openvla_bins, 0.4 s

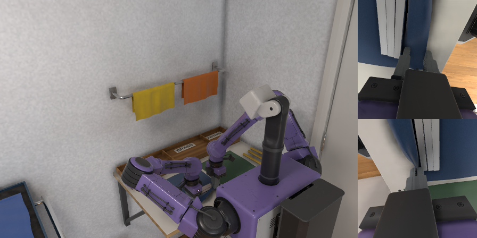R 178 323 1489, 3 89 45, -57 -36 74, 2. L 61 390 1405, 4 89 45, 57 35 -74, 30. Base. Camera 1001, -3 -89 -45

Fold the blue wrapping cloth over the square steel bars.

128 128 128 128 128 128 0 128 131 130 128 128 128 81 128 128 128
